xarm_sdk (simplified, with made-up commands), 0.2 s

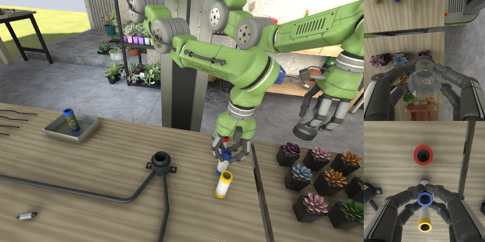R 489 213 90, 0 0 -100, -1 100 0, 0, tips 19 -7 147, 18 8 147, -18 14 146, -18 -11 147. L 407 433 193, 0 0 -100, -99 10 0, 35, tips 19 26 146, 18 -26 146, -18 -25 146, -18 26 146. Base. Camera 842 121 477, -77 -10 -63, -17 98 5
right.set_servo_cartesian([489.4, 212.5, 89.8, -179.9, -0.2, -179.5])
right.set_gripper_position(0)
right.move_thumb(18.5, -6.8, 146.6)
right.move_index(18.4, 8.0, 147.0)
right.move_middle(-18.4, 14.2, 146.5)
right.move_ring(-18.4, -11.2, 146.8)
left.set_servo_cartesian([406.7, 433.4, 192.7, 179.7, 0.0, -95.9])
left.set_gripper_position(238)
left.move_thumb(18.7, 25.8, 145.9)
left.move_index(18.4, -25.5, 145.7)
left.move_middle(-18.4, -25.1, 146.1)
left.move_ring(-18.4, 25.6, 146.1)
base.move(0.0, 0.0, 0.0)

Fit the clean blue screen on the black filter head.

right.set_servo_cartesian([489.9, 212.7, 116.5, -180.0, -0.1, -179.5])
right.move_thumb(18.5, -1.8, 144.8)
right.move_index(18.4, 2.4, 143.5)
right.move_middle(-18.4, 6.3, 143.6)
right.move_ring(-18.4, -5.3, 143.8)
left.set_servo_cartesian([406.7, 433.2, 193.0, 179.7, 0.1, -95.9])
left.set_gripper_position(137)
left.move_thumb(18.0, 15.4, 142.7)
left.move_index(18.4, -8.5, 139.9)
left.move_middle(-18.4, -9.1, 141.1)
left.move_ring(-17.4, 7.4, 140.0)
base.move(0.0, 0.1, 0.0)
